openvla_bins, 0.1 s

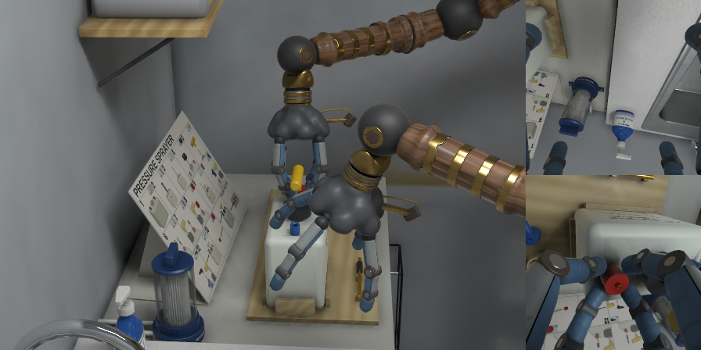R 79 29 1869, 3 99 14, -71 12 -69, 31, tips 0 -24 179, 26 0 179, -1 26 180, -25 0 179. L 99 147 1504, -31 77 56, 67 59 -45, 195, tips 0 110 179, 110 0 179, 0 -110 179, -110 0 179. Base. Camera 1084, -3 -89 -45

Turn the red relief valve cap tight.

128 128 128 127 105 116 49 128 128 128 128 128 128 128 128 128 128 128 128 128 128 128 128 128 128 255 128 128 128 128 128 128 128 128 128 128 128 128 128 128 128
